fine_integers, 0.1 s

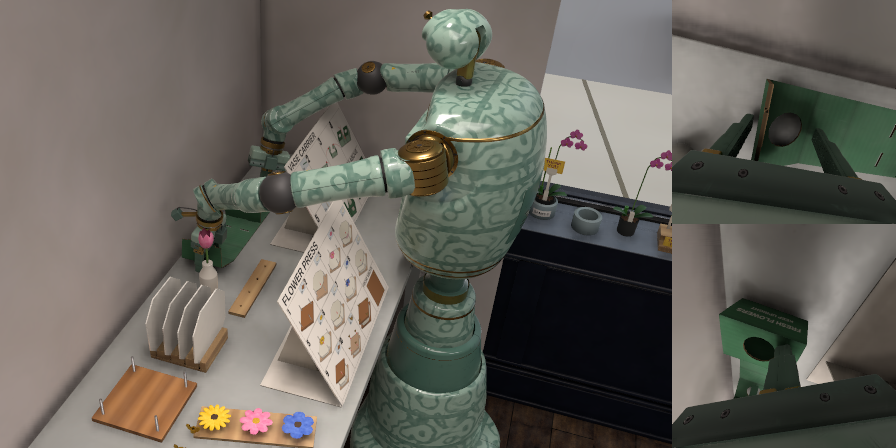R 577 -7 77, 8 33 -94, -80 -55 -25, 0. L 584 277 25, 13 -4 -99, 10 -99 5, 82. Base. Camera -339 1595 1303, 31 -74 -59, -91 -42 4
57685,-679,7675,-25040,12721,1156,0,58426,27653,2458,30883,1606,1999,8196,0,0,0

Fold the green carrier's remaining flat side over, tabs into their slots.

57572,-520,6826,-25048,12708,1245,2,58704,26653,2646,30705,1611,1952,7954,2,1,-1
